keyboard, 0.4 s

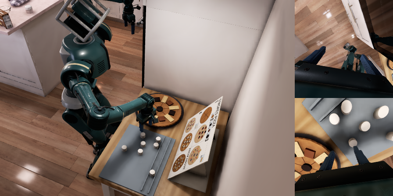R 25 1112 906, 0 100 0, -70 0 -72, 60. L -102 912 1638, 1 100 0, 45 0 -89, 110. Base. Camera 1176, 2 70 71, 100 -3 0

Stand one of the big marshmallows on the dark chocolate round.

R> a14 f1 s26 e6 x6
